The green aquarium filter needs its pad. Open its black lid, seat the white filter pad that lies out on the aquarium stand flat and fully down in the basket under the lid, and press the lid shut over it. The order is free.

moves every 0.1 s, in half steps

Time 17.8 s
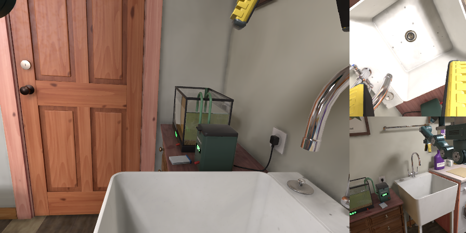C515 R533488312504600503401503515092e462455327

R500500500500500500460
R498502504500496497460
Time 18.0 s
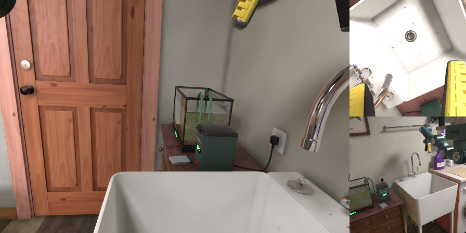C515 R533488312504600503401504514086e462455327

R493508511499490493460
R487516522498484488466
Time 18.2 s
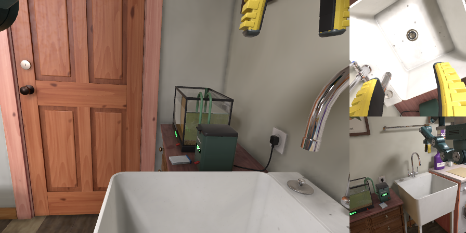C515 R532489314507600503401507510061e461458327

R480522532497476484500
R477526538497470481500
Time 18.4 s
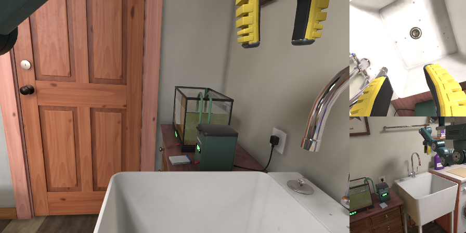C515 R530492318514599502401514500047e458466329

R472530545495464478500
R466534550493460477500
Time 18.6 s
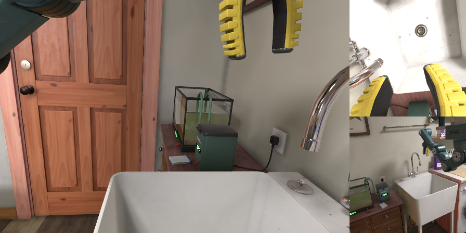C515 R528494321520598503403520489047e453474331

R463538555494458474500
R463540558489456472500
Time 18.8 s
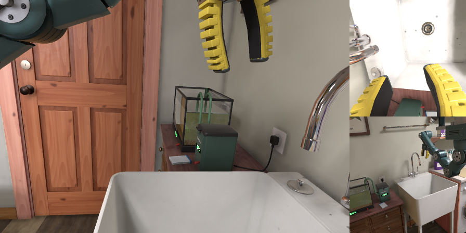C515 R523499329532595504410532470047e446484334

R461542562485454473500
R459546566482450473500
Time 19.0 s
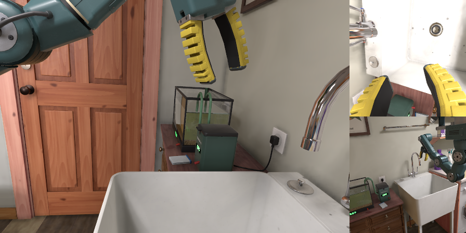C515 R519503336541591505421538452047e438493336

R456552572480448470500
R450556577473448468500
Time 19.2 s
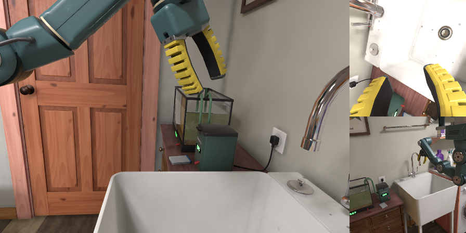C515 R514508344551586506437542435047e428502338

R447558579469448466500
R447558582467448468500
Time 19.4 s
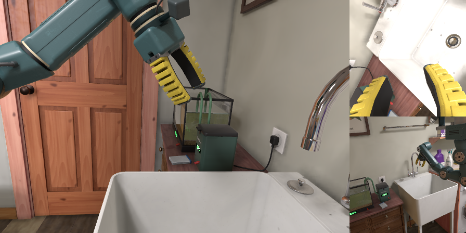C515 R508514353561579507457540419047e417512339

R447560582463450469500
R447558582459452467500
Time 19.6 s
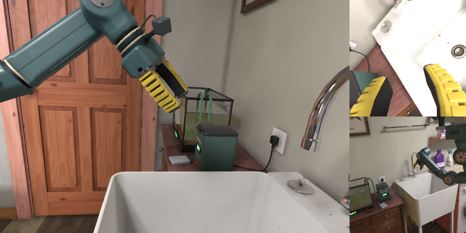C515 R504519360567574507473534410047e407519338

R445558581456454467500
R447558582453456466500
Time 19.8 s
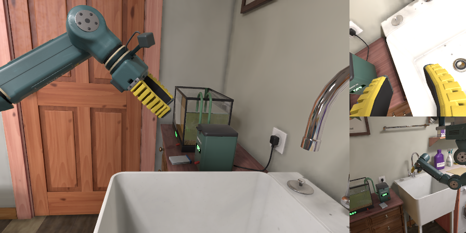C515 R496526371576564508497516401047e398524335

R445558584453460466500
R445558586450462466500
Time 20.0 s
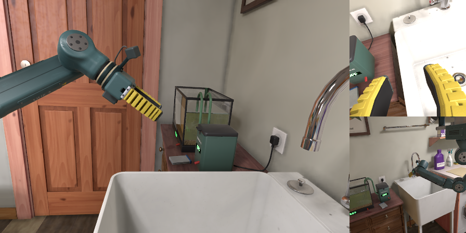C515 R490532380583556508512497401047e393529331

R445560586447464466500
R445560586446468467500
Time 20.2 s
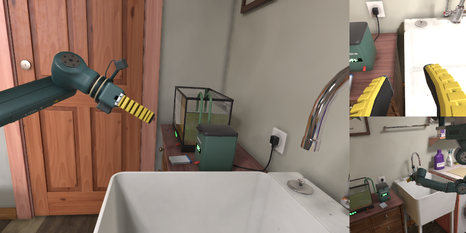C515 R484539390588547509523474406047e390532329

R445558586445472466500
R446560588443474467500
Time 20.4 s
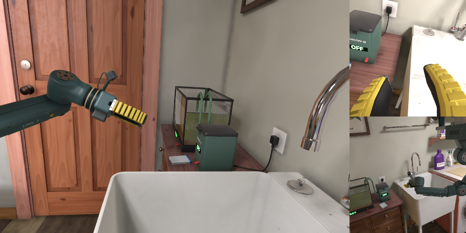C515 R478545399593537509528452417047e390535329

R443562588442478466500
R443560588440480467500
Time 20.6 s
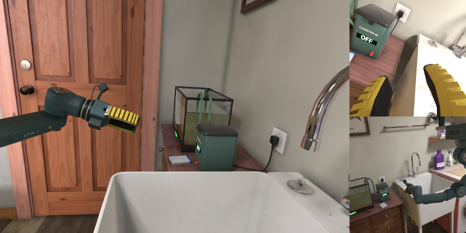C515 R471552409596527510526431432047e391537333

R443560591439484468500
R443562593439488468500
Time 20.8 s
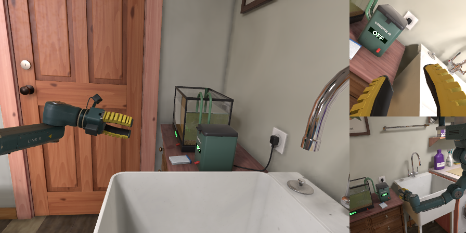C515 R465558419598517510520415452047e392539340

R441562595439492468500
R445558586443494470500
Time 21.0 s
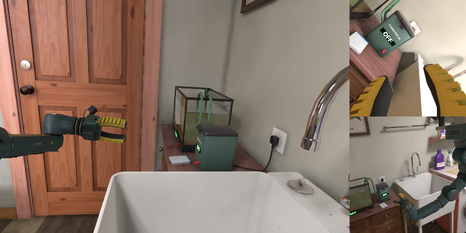C515 R458565429599507510509404473047e393540350

R453550577450496475500
R463538558462498483500
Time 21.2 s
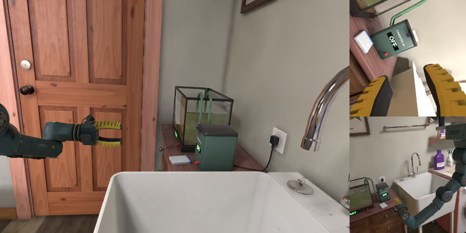C515 R453570437599499511500400491047e393539362

R477522538475498490500
R490514519485498495500
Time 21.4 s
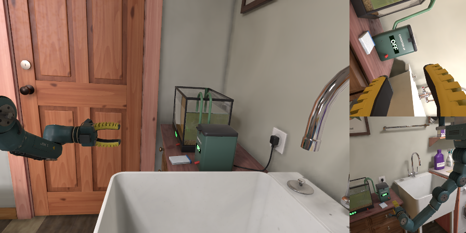C515 R451572440599497511497400499047e392537369

hold
hold
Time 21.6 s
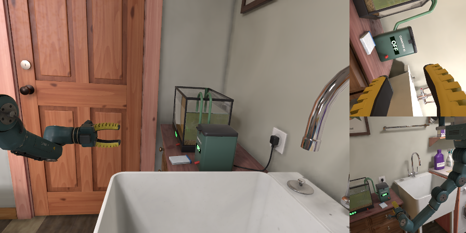C515 R451572440599496512496400500047e392536371

hold
R500500500
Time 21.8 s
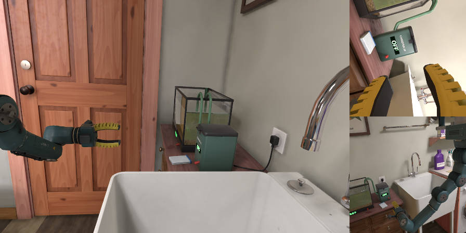C515 R451572440599497512497400500047e392537371

B503500500
B512500500
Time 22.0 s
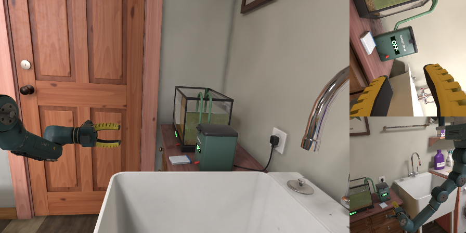C515 R451572440599497512497400500047e392537371

B524500500
B537500500
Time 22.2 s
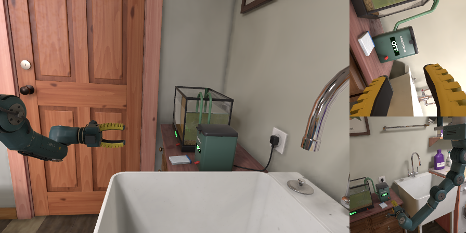C515 R455572441599497512497400500047e397537371

B548500500
B556500500
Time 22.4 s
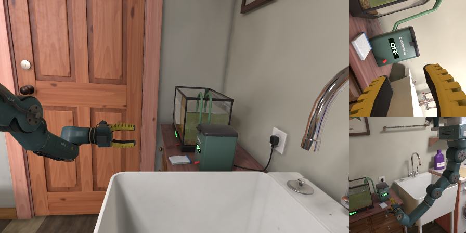C515 R469572442599497512497400500047e407537373

B561501500
B563501500
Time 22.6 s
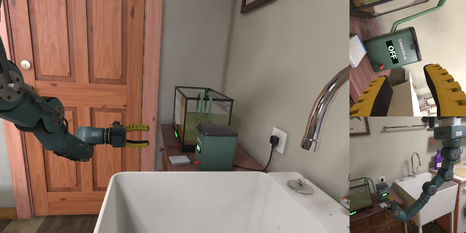C515 R482572444599497512497400500047e420537374

B563500500
B560500500
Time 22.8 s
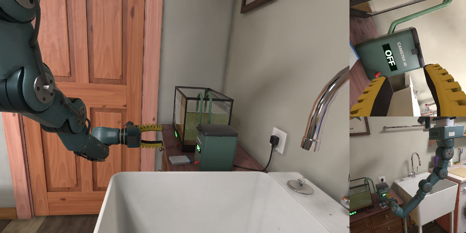C515 R496572446599497512497400500047e434537376

B554500500
B545500500
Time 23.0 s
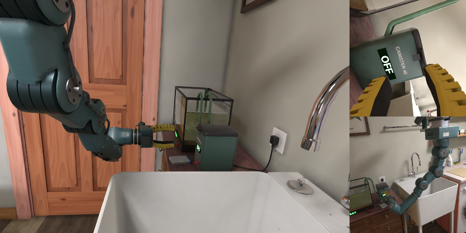C515 R507572447599497512497400500047e446537377

B535500500
B523500500
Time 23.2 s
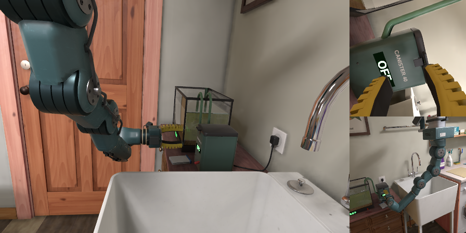C515 R514572448599497512497400500047e454537378

B510500500
hold
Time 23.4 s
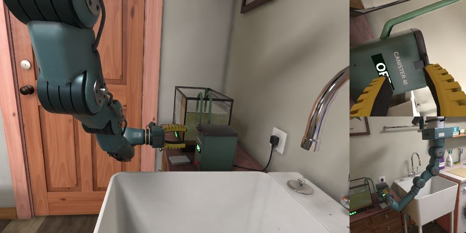C515 R516572448599497512497400500047e457537379

hold
hold
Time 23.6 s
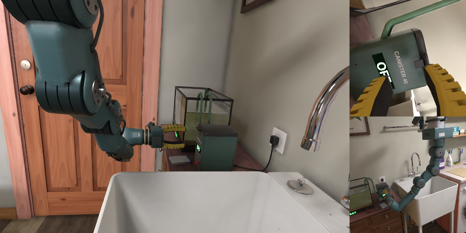C515 R515572448599497512497400500047e456537379

hold
hold
R511502501
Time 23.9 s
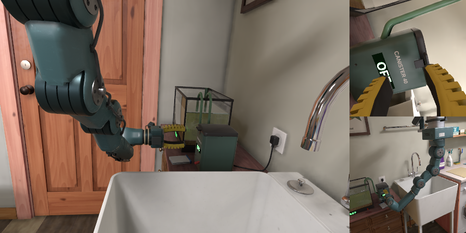C515 R515572448599497512497400500047e456537379

R526506499
R546510498500502500500
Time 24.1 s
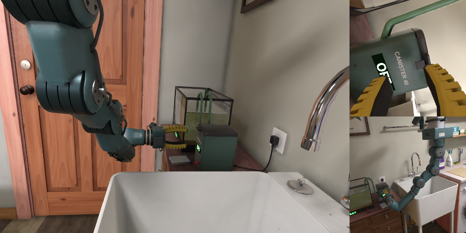C515 R518573448599497512497400500047e458536379

R556512497
R551508501
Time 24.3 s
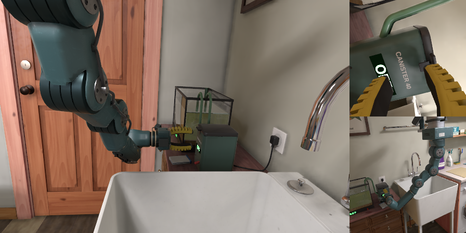C515 R524574448599497511497400500047e461536381

R535504501
R524500503
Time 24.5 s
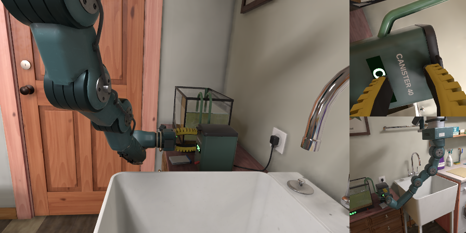C515 R528575448599497511497400500047e463536382

R517500501500500500511
R510500502
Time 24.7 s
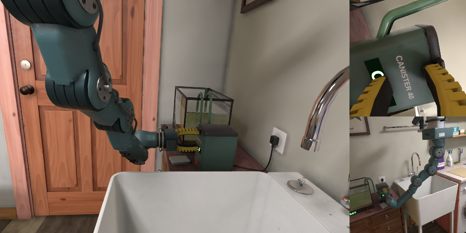C515 R529575448599497511497400500047e464535382

R508500501500500500522
Re498530486
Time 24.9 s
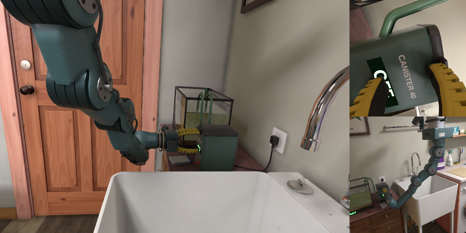C515 R530576448599498511497400500062e464535382

R505490503502502499514
hold
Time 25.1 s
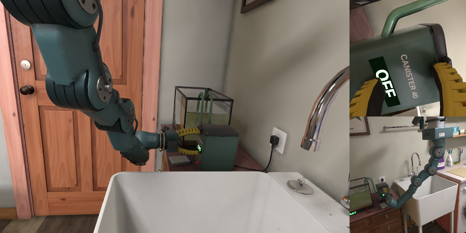C515 R531575448599497511497400500076e464535382

R506496500
hold
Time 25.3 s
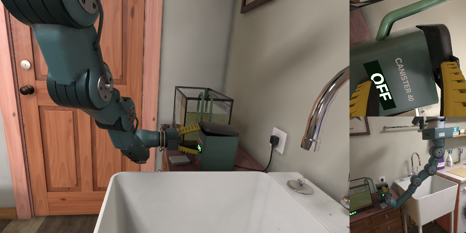C515 R531574449599497511497400500079e464535383

hold
R503502497
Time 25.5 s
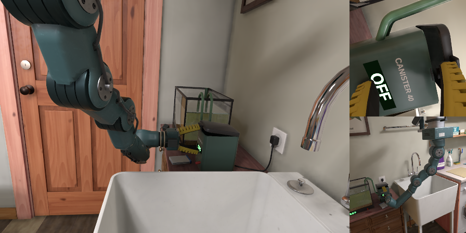C515 R531574449599497511497400500079e464535383

hold
hold
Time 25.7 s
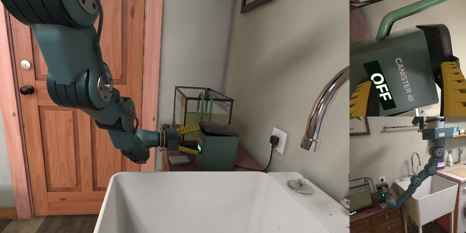C515 R531574449599497511497400500079e464535383

R503498497500500503500
R500492497499500508500e492512475
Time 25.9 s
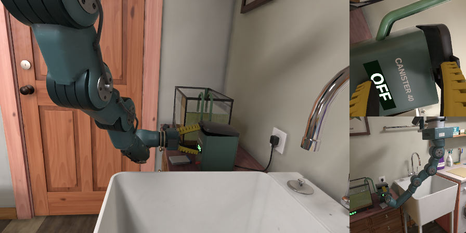C515 R531574449599498511498400499079e464535382

R496482495497500518500e485518458
R493472498496500527500
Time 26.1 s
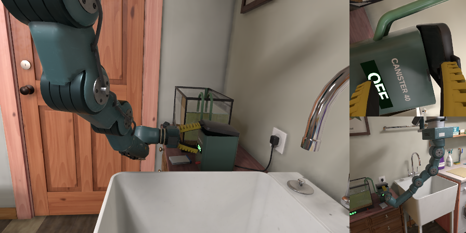C515 R531573448599502511502400500079e462537378

R496460498496500532500
R497452500497500537500
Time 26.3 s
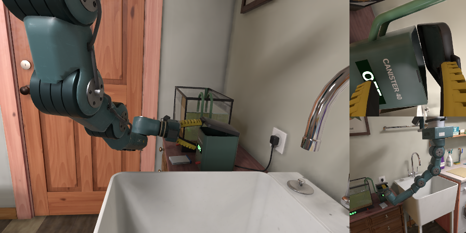C515 R530568448598517510517401502079e461537373

R503446500496500538500
R508442501496500538500
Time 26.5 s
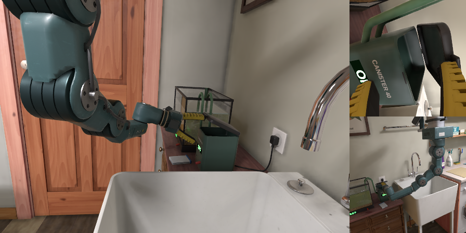C515 R530562448595531510531405503079e460534371

R521434503496500535500
R535426504494500534500
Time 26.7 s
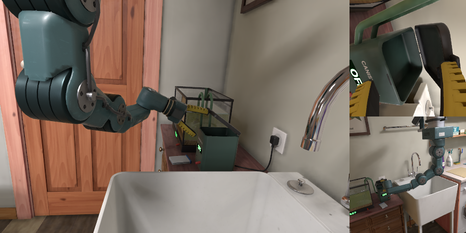C515 R532555448589544510543410505079e461531372

R548428507496500529500
R558434506498500525500
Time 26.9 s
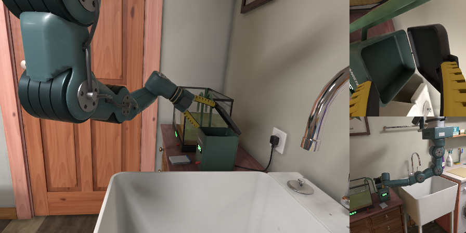C515 R535549449585552510551414506079e464525375

R566444507497500521500
R576452509497502518500
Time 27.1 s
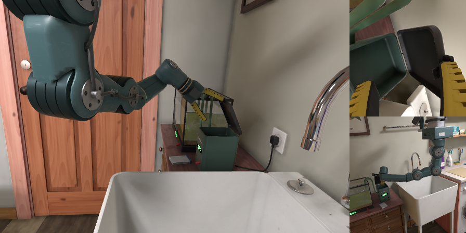C515 R544541450579561509560420507079e468520379

R579466509498502513500
R577478508499500508500
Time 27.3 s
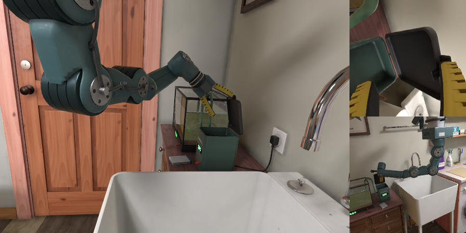C515 R553537451576565508564424507079e473515384

R559490505
R539496506500500503500
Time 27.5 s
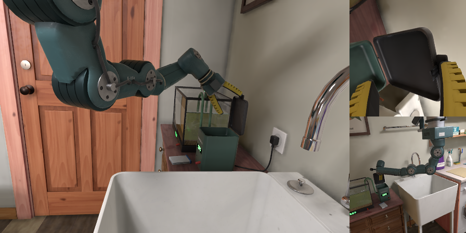C515 R560536451574566508566425507079e477511386

R518502503
hold
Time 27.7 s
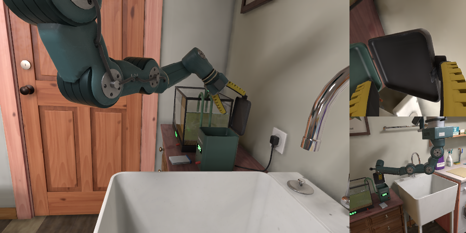C515 R562536452574567508567426508079e479510387

Re498496494
hold
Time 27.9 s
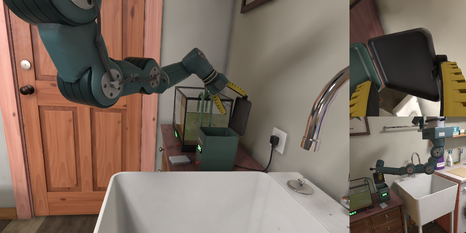C515 R562536452574567508567426508079e479510387

hold
hold
hold
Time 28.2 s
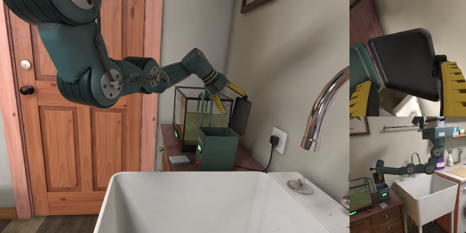C515 R562536452574567508566426508079e479509387

R489500499503502500500
R473500496505504503500
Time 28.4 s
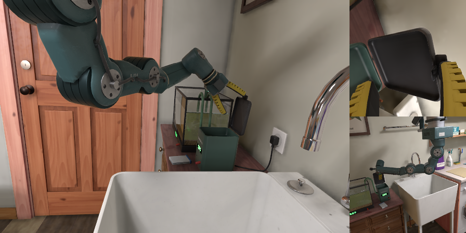C515 R562536452574567508566426507079e478510387

R451502495510508505500
R431504493515512505494
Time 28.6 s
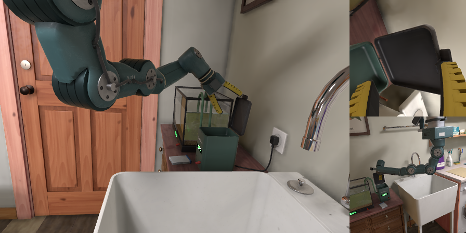C515 R557536451573568509568427502079e476511385

R417516495523522512500
R416528498531530515500
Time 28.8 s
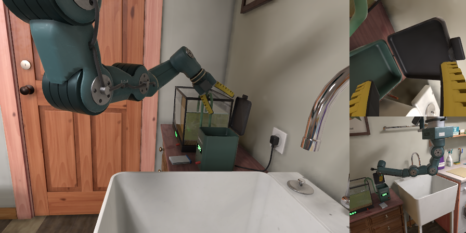C515 R550537451572569509569428495079e471514383

R423534502534534518500
R429538500534536518500
